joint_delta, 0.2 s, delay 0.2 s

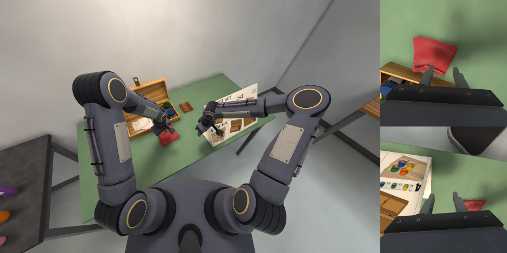R joints 16 50 43 108 -68 52 25, 456 -76 139, 12 10 -99, -67 74 0, 45. L joints -14 47 -12 104 -35 31 84, 477 179 87, 9 10 -99, -75 66 0, 48. Torso joints 585. Base. Head 0 55. Camera 46 0 788, 57 0 -82, 0 -100 0

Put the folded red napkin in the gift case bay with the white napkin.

R595361499608547464609500 L451500457502626526709500 B500500500
